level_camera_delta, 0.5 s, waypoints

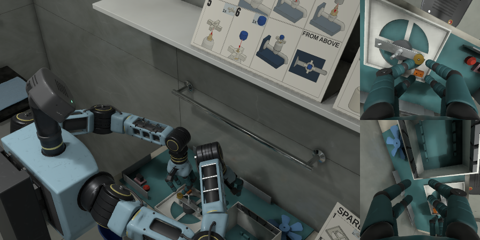R 106 1084 1033, 28 94 19, -82 33 -47, 32, tips 19 -24 131, 19 24 132, -19 23 131, -19 -24 131. L -52 1185 1174, 0 100 0, -91 0 42, 20, tips 18 18 131, 19 -18 131, -19 -17 131, -19 17 131. Camera 1264, -3 60 80, 100 5 0

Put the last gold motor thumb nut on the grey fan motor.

R554532570517562514502t500499500i500501500m500501500r500499500 L407463606515499464501t501500500i500500501m500500500r500500500
